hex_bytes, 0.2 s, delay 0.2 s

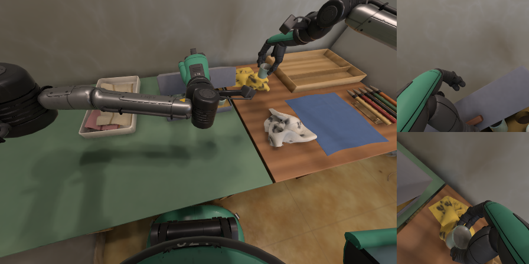R 259 287 475, 0 100 1, -31 -1 95, 37, tips 15 19 124, 24 71 125, 6 72 125, -10 43 56, -22 42 51. L 7 267 389, -3 73 68, 17 68 -72, 79, tips 15 0 125, 24 -93 126, 6 -94 126, -10 -40 66, -21 -39 60. Base. Head -4 44. Camera 425, 1 84 54, 100 -2 0

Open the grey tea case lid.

800800800800800800C508008008008008008008008008008008008008008008007FD73B7F97AF80A7FE311800800800800800800800800800800800800800800800800800800800800
